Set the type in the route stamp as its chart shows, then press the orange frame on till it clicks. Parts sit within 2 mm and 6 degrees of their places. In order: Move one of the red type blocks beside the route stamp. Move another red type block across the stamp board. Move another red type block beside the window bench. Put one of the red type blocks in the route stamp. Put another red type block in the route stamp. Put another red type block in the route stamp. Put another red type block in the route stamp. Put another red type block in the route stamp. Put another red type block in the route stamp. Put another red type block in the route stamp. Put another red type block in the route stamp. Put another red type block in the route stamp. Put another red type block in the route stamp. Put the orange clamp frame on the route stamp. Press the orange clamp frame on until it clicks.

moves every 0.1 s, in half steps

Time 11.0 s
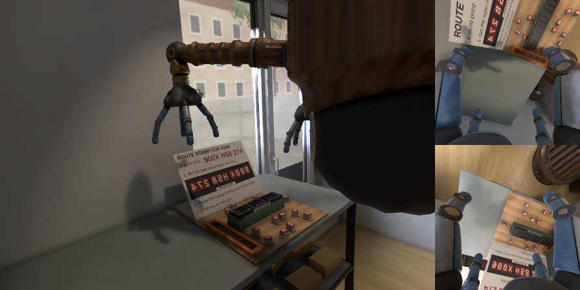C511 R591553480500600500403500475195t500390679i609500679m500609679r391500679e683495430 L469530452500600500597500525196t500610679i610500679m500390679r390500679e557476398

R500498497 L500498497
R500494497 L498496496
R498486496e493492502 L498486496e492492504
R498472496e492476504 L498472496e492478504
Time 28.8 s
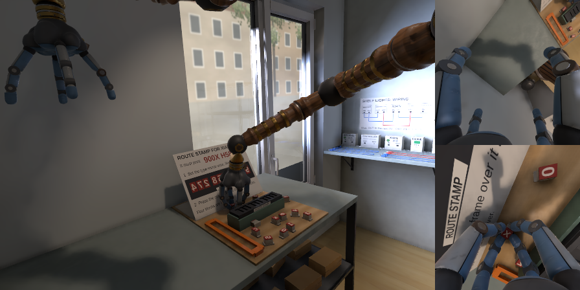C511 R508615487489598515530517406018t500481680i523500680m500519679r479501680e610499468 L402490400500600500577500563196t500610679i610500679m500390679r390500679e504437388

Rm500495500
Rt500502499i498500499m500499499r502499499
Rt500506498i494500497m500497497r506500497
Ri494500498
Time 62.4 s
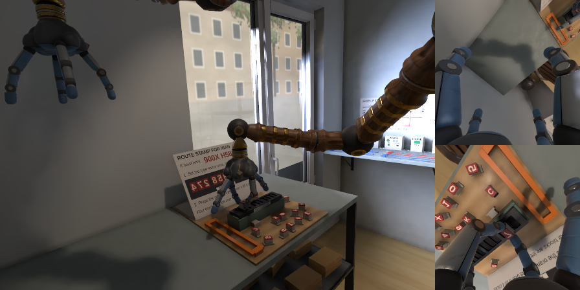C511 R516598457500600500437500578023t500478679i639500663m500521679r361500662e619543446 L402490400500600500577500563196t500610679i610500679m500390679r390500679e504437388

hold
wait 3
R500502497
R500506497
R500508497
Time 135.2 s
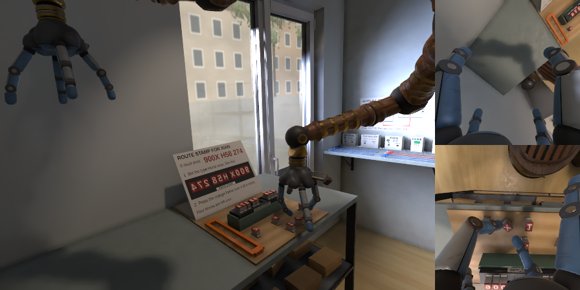C511 R567608449500600500400500507035t500472679i644500659m500528679r354500657e669511454 L402490400500600500577500563196t500610679i610500679m500390679r390500679e504437387

R501514498
R500528497t500501499m500498499
R500530497t500502500
R500522497t500503500m500496500
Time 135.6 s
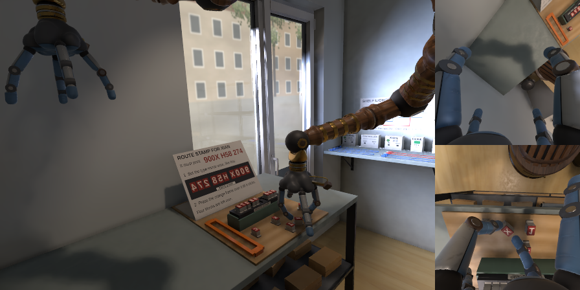C511 R568613449500600500400500507033t500473679i644500659m500526679r354500657e668514453 L402490400500600500577500563196t500610679i610500679m500390679r390500679e504437387

R500512497t500504500m500495500
Rt500505500m500495500
Rt500505500m500494500
Rt500505500m500495500
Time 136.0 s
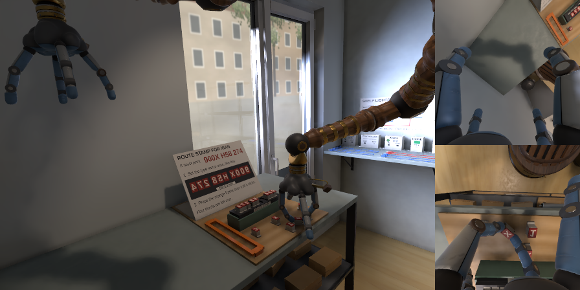C511 R568614449500600500400500507023t500478679i644500659m500522679r354500657e668515453 L402490400500600500577500563196t500610679i610500679m500390679r390500679e504437387

Rt500501499m500497498r501500501
R500496497i500500499r503500503
R500476503501494498500i499500501r505500504
R499450512503484500500t500502499m500498499
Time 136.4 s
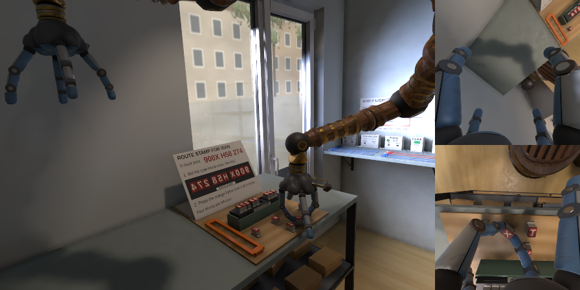C511 R568612449500600500400500506023t500478679i642500662m500521679r357500660e668513454 L402490400500600500577500563196t500610679i610500679m500390679r390500679e504437387

R490436525504460501500i501500499r503500502
R484434538504436501500r502500501e478420539
R474448538503422500500e464420540
R466464534500418500500i498500501r501500501e455432536
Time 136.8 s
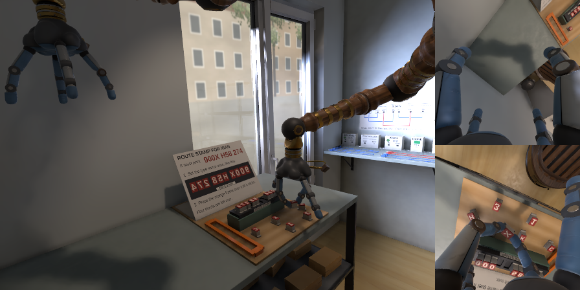C511 R564600457499600503407500463023t500478679i642500661m500521679r361500662e664498461 L402490400500600500577500563196t500610679i610500679m500390679r390500679e504437387

R463476532498416499500
R462482529498416499500i498500502
R464482528500416500500
R464482528500414500500e450464519
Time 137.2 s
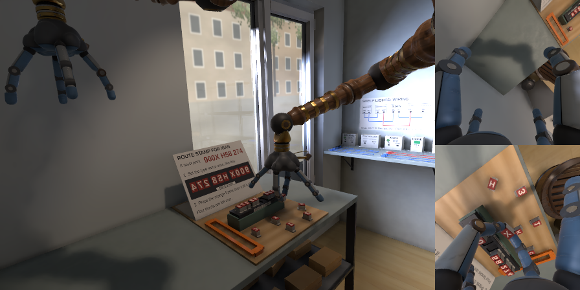C511 R556596464499600501448500415023t500478679i641500662m500521679r361500663e654487466 L402490400500600500577500563196t500610679i610500679m500390679r390500679e504437388

R462482529500414500500i501500499e448464518
R461484528500414500500e448470515
R462484526500414500500e450478512
R462484526500416500500i499500500e451480511
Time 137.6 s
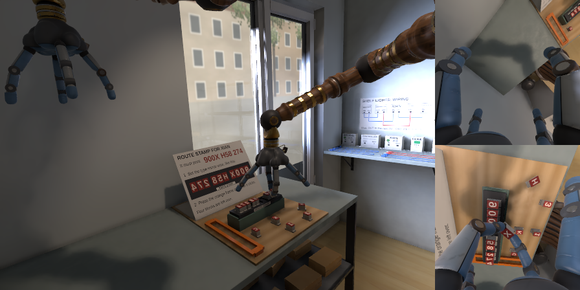C511 R548593471499600500511500401023t500478679i641500662m500521679r361500663e644479470 L402490400500600500577500563196t500610679i610500679m500390679r390500679e504436388

R463490525500420500500
R467496523502430501500
R478508516503452500500
R490522507503472500500
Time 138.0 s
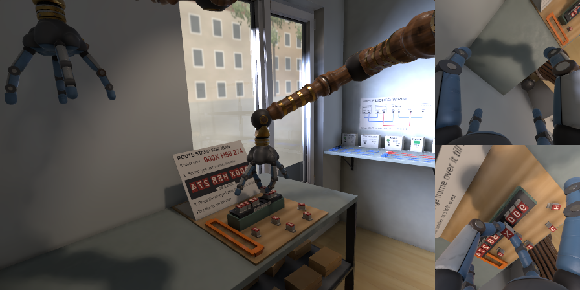C511 R541592476500600500558500419023t500478679i640500662m500521679r361500663e636478471 L402490400500600500577500563196t500610679i610500679m500390679r390500679e504436388

R497530500500488500500
R500530497e487518500
R500518497502500501500e487512500
hold
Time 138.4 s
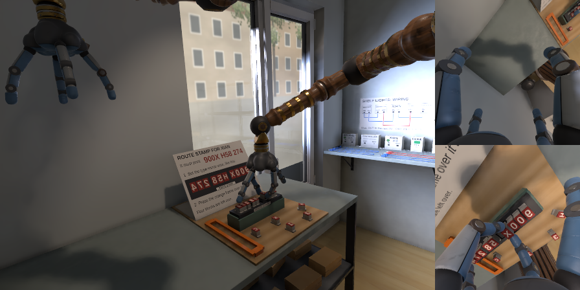C511 R540599476500600499563500422023t500478679i640500662m500521679r361500663e634481471 L402490400500600500577500563196t500610679i610500679m500390679r390500679e504437387

hold
R501498496
hold
hold
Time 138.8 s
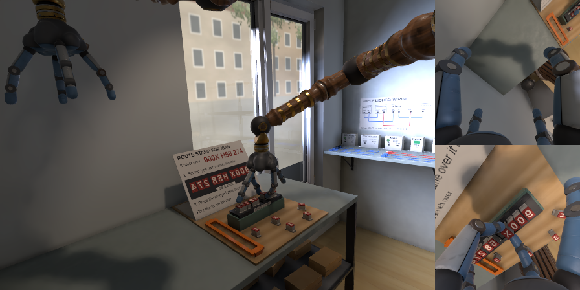C511 R540599476500600500563500422023t500478679i640500662m500521679r361500663e634481471 L402490400500600500577500563196t500610679i610500679m500390679r390500679e504436388

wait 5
R500500497
R500504497
R500506497
R500504497
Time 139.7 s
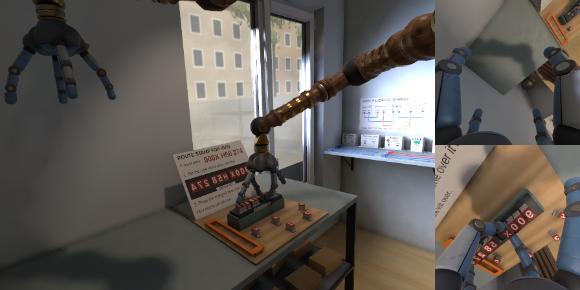C511 R540600476500600500563500422023t500478679i640500662m500521679r361500663e634482471 L402490400500600500577500563196t500610679i610500679m500390679r390500679e504436388

R500504497
R501506496
R501504496
hold
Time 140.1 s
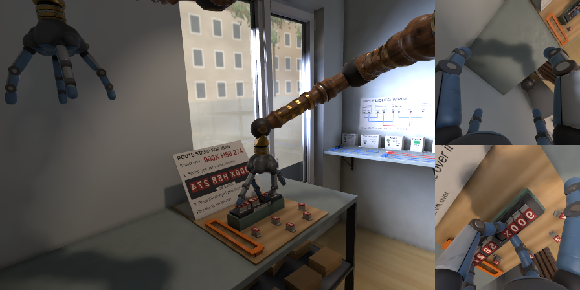C511 R540601476500600500563500422023t500478679i640500662m500521679r361500663e634483471 L402490400500600500577500563196t500610679i610500679m500390679r390500679e504436388

hold
R500500497t500501500m500499500
Rt500501500m500499500
Rt500499500m500501500
Rt500498500m500502500
Rt500497500m500503500
Rt500497500
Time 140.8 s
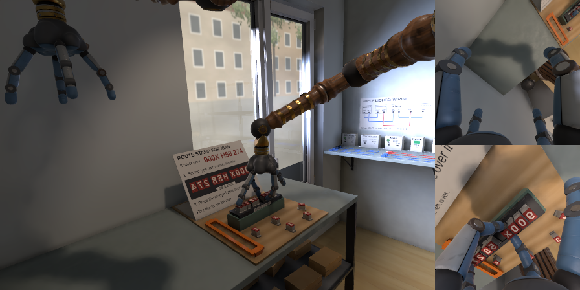C511 R540601476500600500563500422028t500476679i640500662m500524679r361500663e634483471 L402490400500600500577500563196t500610679i610500679m500390679r390500679e504436388

Rt500499500i503500498m500502500r497500498
Ri504500497r495500496
R501486498t500497500i504500497m500503500r495500496
R502468497t500497500i503500497
R508462496500514500500r498500498
